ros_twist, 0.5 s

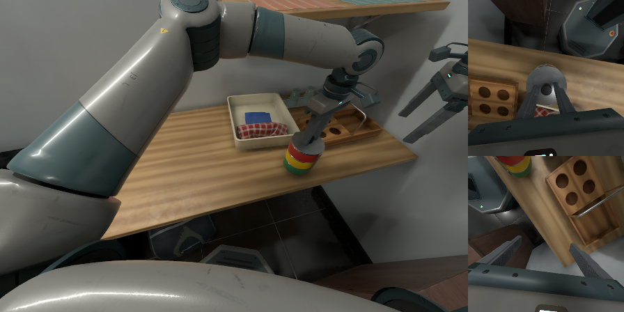R 592 -493 206, 1 0 -100, 94 -33 0, 128. L 538 -198 157, 0 0 -100, -65 76 0, 40. Base. Head 8 52. Camera 131 7 545, 61 9 -79, 14 -99 0

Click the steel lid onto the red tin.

right_twist: {linear: {x: 0.000, y: 0.000, z: 0.000}, angular: {x: 0.00, y: 0.00, z: 0.00}}
right_gripper: {position: 0.128}
left_twist: {linear: {x: 0.000, y: 0.001, z: 0.030}, angular: {x: 0.00, y: 0.00, z: 0.00}}
left_gripper: {position: 0.060}
cmd_vel: {linear: {x: 0.000, y: 0.000}, angular: {z: 0.000}}
head: {pan: 0.00, tilt: 0.00}
